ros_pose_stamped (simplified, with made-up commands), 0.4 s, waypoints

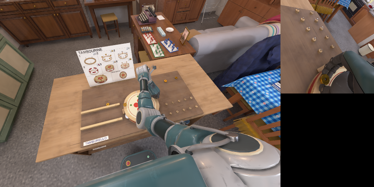R 499 -231 78, 0 1 -100, -85 -52 0, 20, tips 15 28 124, 23 64 126, 6 63 125, -10 43 56, -22 42 51. Base. Camera 121 -21 763, 52 -14 -84, -27 -96 0
pose: {position: {x: 0.4989, y: -0.2310, z: 0.0784}, orientation: {x: -0.872, y: 0.490, z: 0.001, w: 0.003}}
gripper: {position: 0.0205}
thumb: {thumb_x: 0.0149, thumb_y: 0.0282, thumb_z: 0.1245}
index: {index_x: 0.0234, index_y: 0.0644, index_z: 0.1256}
middle: {middle_x: 0.0062, middle_y: 0.0629, middle_z: 0.1251}
ring: {ring_x: -0.0101, ring_y: 0.0429, ring_z: 0.0556}
little: {little_x: -0.0218, little_y: 0.0417, little_z: 0.0506}
base: {forward: 0.0000, left: 0.0000, turn_left: 0.000}

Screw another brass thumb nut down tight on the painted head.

pose: {position: {x: 0.4989, y: -0.2296, z: 0.0793}, orientation: {x: -0.976, y: 0.216, z: 0.000, w: -0.001}}
gripper: {position: 0.0303}
thumb: {thumb_x: 0.0149, thumb_y: 0.0240, thumb_z: 0.1242}
index: {index_x: 0.0235, index_y: 0.0690, index_z: 0.1255}
middle: {middle_x: 0.0061, middle_y: 0.0696, middle_z: 0.1248}
ring: {ring_x: -0.0101, ring_y: 0.0409, ring_z: 0.0596}
little: {little_x: -0.0218, little_y: 0.0407, little_z: 0.0546}
base: {forward: 0.0000, left: 0.0003, turn_left: 0.000}
